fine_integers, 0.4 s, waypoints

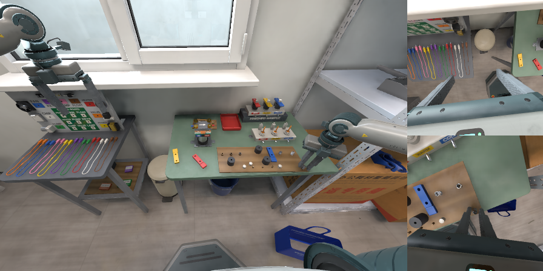R 432 -534 31, 0 0 -100, -59 -81 0, 24. L 626 394 293, 0 0 -100, 0 -100 0, 128. Base. Camera 135 -11 592, 70 -8 -71, -12 -99 0
43189,-53399,3052,29867,-9716,-23,2354,62560,39357,29278,-31399,4,21,12800,0,0,0

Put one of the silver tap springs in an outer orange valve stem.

43173,-53433,3024,29870,-9717,-44,1054,62540,39368,29289,-31416,4,23,12800,-6,12,2
